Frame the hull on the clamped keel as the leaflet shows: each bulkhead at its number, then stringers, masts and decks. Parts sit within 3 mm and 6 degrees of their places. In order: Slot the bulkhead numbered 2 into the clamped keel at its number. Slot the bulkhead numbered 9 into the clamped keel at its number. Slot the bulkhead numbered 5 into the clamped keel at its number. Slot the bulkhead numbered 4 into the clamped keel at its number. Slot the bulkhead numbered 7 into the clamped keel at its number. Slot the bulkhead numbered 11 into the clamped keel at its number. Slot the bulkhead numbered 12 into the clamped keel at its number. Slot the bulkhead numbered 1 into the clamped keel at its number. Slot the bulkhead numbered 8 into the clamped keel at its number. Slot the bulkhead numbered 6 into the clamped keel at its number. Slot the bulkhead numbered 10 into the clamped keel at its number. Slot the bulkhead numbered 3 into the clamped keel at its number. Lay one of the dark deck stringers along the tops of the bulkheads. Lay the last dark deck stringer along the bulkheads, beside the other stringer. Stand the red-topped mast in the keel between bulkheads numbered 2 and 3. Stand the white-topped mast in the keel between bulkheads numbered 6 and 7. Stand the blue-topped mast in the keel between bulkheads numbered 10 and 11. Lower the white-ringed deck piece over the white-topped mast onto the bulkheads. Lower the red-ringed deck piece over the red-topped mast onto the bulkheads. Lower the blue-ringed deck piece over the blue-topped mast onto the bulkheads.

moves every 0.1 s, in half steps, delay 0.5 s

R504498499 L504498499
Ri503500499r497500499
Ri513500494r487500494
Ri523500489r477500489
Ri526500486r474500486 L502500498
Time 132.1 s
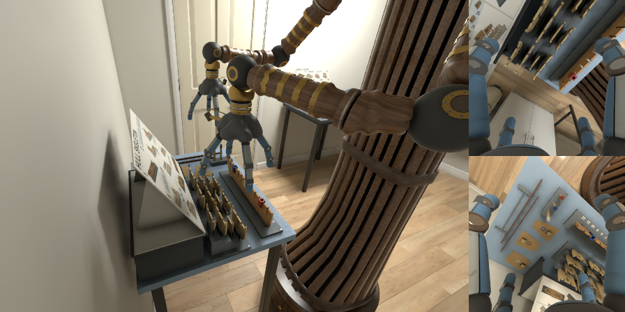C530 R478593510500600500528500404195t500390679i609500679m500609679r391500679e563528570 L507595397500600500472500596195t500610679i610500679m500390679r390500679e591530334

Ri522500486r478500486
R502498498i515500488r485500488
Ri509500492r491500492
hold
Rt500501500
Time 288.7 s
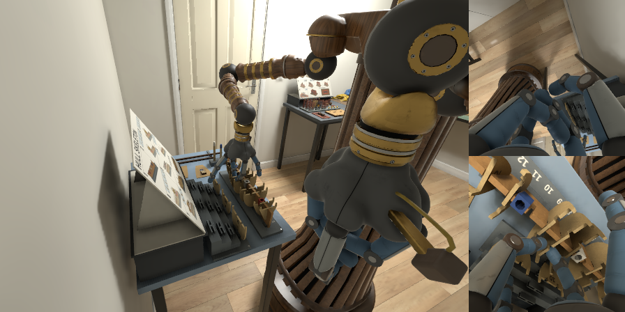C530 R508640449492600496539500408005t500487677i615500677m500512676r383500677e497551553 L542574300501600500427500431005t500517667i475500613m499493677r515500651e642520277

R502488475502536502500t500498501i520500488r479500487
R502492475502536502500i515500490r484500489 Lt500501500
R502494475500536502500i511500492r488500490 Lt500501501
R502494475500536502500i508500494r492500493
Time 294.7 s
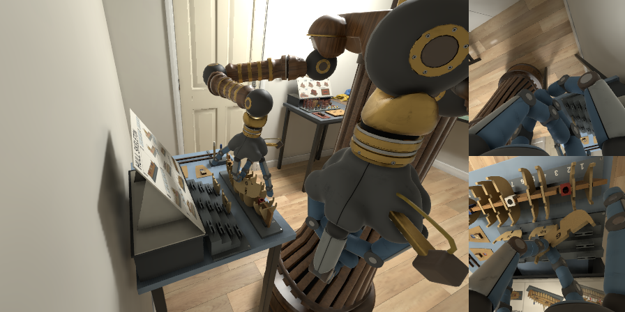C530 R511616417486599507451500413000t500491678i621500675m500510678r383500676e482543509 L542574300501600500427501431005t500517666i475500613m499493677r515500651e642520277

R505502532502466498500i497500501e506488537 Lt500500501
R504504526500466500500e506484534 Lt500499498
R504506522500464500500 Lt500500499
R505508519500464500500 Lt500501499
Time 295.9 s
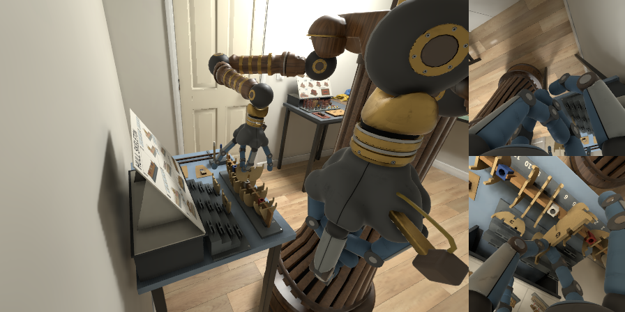C530 R515618434486599496531501405000t500491678i615500677m500510678r385500677e486537533 L542574300501600500427500431006t500518667i475500613m499493677r515500651e642520277

hold
R500502502501500494500
R500504502504502489500e498496500 Lt500500501
R498506502506502487500
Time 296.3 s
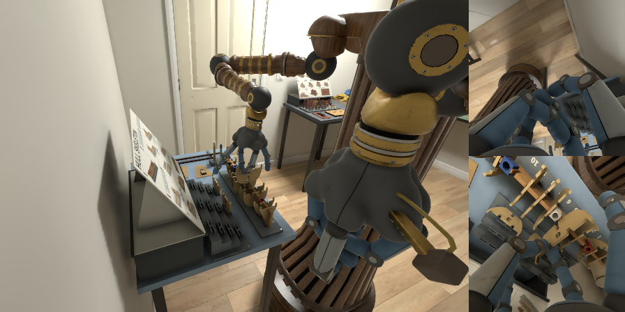C530 R515621434486599494540500408000t500491678i615500677m500510678r385500677e487538534 L542574300501600500427500431004t500516665i475500613m499493677r515500651e642520277

R500508500504500489500
R500518502503500493500 Lt500501501
R501526504 Lt500501502
R501532504
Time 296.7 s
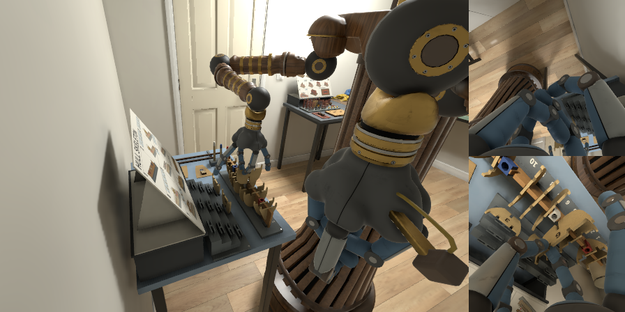C530 R515622434490599496539500408000t500491678i615500677m500510678r385500677e487538534 L542574300501600500427500431004t500516665i475500613m499493677r515500651e642520277

R503530504 Lt500501502
R502518502
Lt500501502
R500500502 Lt500500501
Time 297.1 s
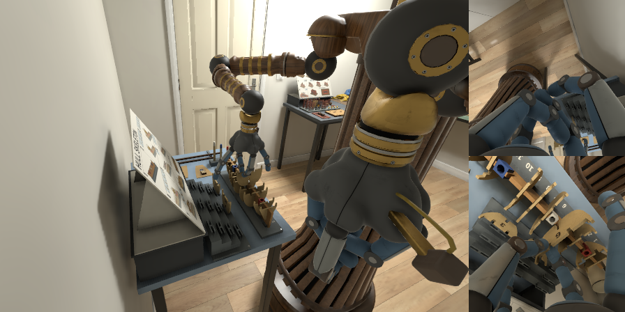C530 R515626434496600498539500408000t500491678i615500677m500510678r385500677e487540534 L542574300501600500427500431005t500517666i475500613m499493677r515500651e642520277

Lt500499498
Lt500500498
R501504504
R501508504 Lt500499498
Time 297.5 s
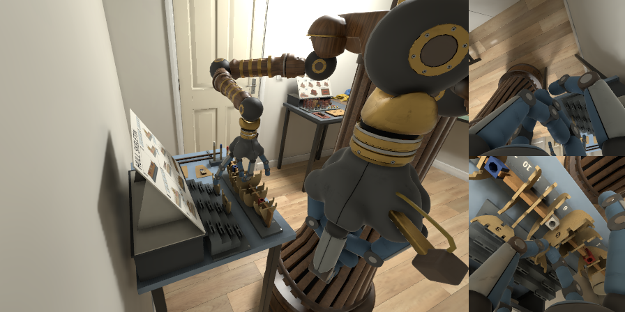C530 R515630434496600498539500408000t500491678i615500677m500510678r385500677e487543533 L542574300501600500427500431006t500518669i475500613m499493677r515500651e642520277

R501510504
R501510504 Lt500498498
R500510502
R500510502
R501510504
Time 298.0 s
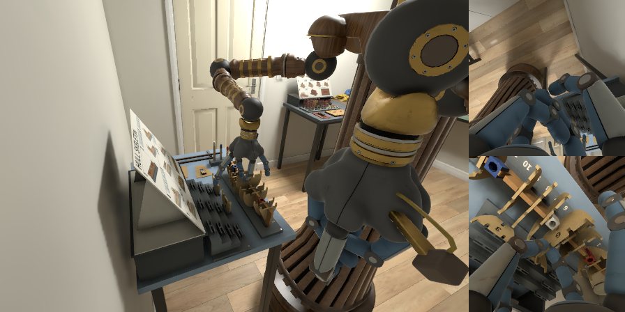C530 R515631434495600498539500408000t500491678i615500677m500510678r385500677e487544534 L542574300501600500427500431006t500518667i475500613m499493677r515500651e642520277

R503510504
R502510502
R502510502
R500510502
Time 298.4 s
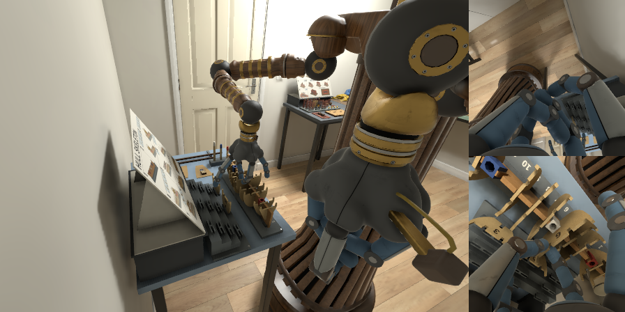C530 R515634434495600498539500408000t500491678i615500677m500510678r385500677e487545534 L542574300501600500427500431004t500516665i475500613m499493677r515500651e642520277

R500510502 Lt500501501
R501510504
R503510504 Lt500501501
R502510502 Lt500501501
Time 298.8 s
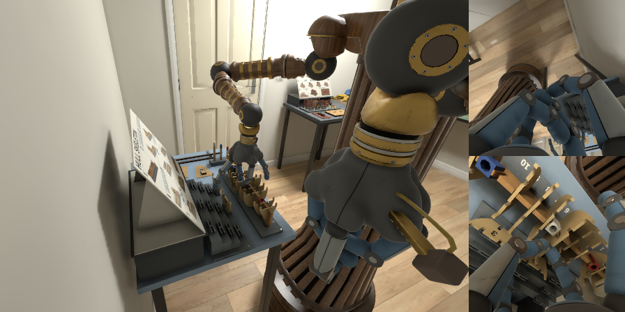C530 R515636434495600498539500408000t500491678i615500677m500510678r385500677e488547533 L542574300501600500427500431003t500516665i475500613m499493677r515500651e642520277

R500508502 Lt500501501
Lt500501502
hold
Lt500501502
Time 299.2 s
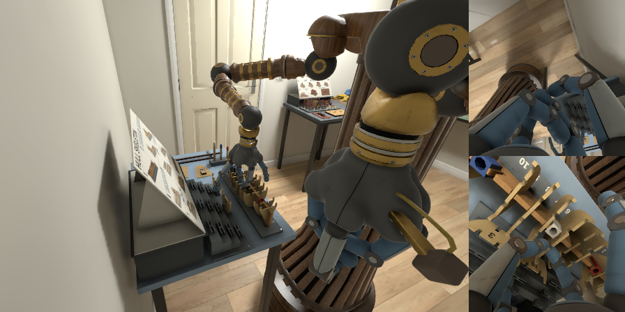C530 R515639435495600498539500408000t500491678i615500677m500510678r385500677e488549534 L542574300501600500427500431004t500516666i475500613m499493677r515500651e642520277

Lt500501502
Rt500508496m500489494 Lt500501502
Rt500501500m500499500 Lt500500501
R500500502t500499500m500501500 Lt500499498
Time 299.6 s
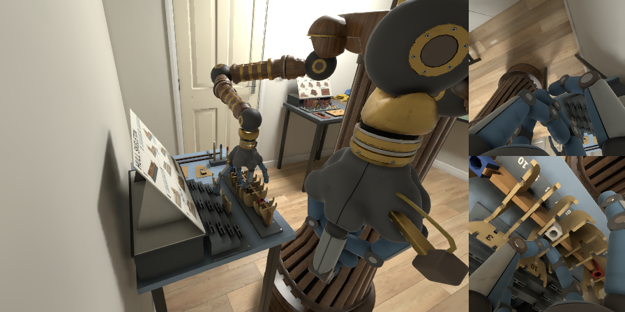C530 R515640434495600498539500408000t500491678i615500677m500510678r385500677e488549533 L542574300501600500427500431005t500518668i475500613m499493677r515500651e642520277

Rt500498499m500501499 Lt500500499
Rt500498499m500502499 Lt500500499
Rt500498499 Lt500500498
Rt500498500i502500499m500503500r498500499
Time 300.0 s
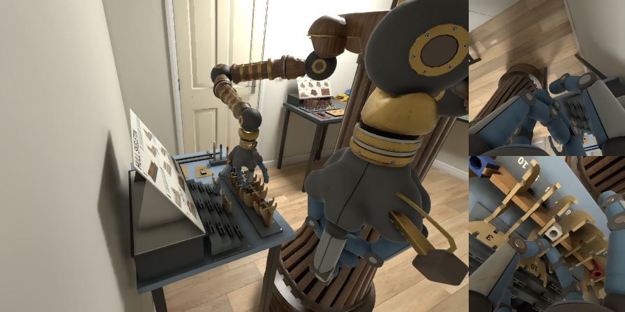C530 R515640434495600498539500408000t500491678i615500677m500511678r385500677e488549533 L542574300501600500427500431007t500519670i475500613m499493677r515500651e642520277

Lt500499498
Rm500504501 Lt500498498
Lt500498498
R502490502500502500500m500504502
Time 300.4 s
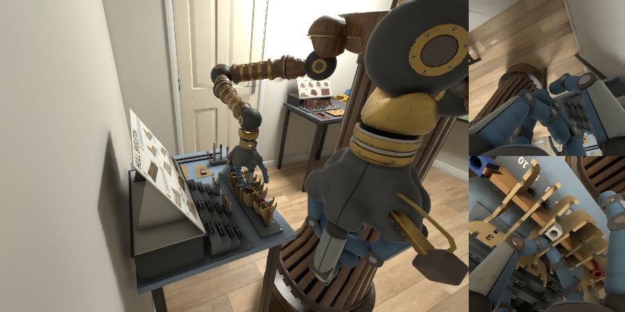C530 R514640434495600498539500408004t500488678i615500677m500512677r385500677e488549533 L542574300501600500427500431006t500518669i475500613m499493677r515500651e642520277

R500472502500504500500m499505502e496480499
R498462500500510500500i506500497m500502501r494500498
R492466499500522500500t500499501i517500491m500500501r483500491
R487474498500532500500t500498501i520500488r480500488
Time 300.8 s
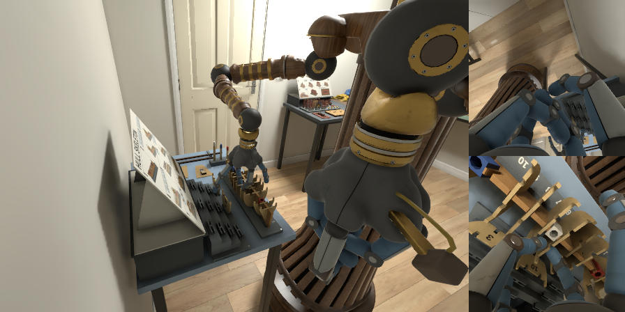C530 R514640435495600498539500408006t500486678i616500676m500512676r383500676e488549534 L542574300501600500427500431004t500516666i475500613m499493677r515500651e642520277

R485482496500536502500i516500490r482500488 Lt500501501
R485486496500536502500i513500491r487500490
R485490496500536502500i509500494r491500493
R485490496500536502500i507500494e498504488 Lt500500501
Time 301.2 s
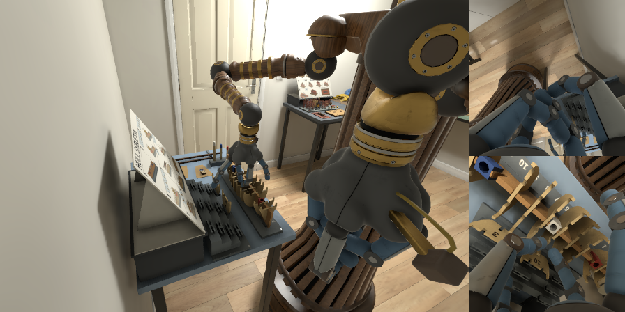C530 R513633434495600499531500405010t500486678i622500673m500516678r377500673e488546534 L542574300501600500427500431003t500516665i475500613m499493677r515500651e642520277

R485492496500536502500r497500497e498504486 Lt500500501
R485494494500536502500i503500497e498508488 Lt500501502
R485496494500536502500i503500497r499500499e498512490
R485498496500534502500i503500497e500514490 Lt500501502
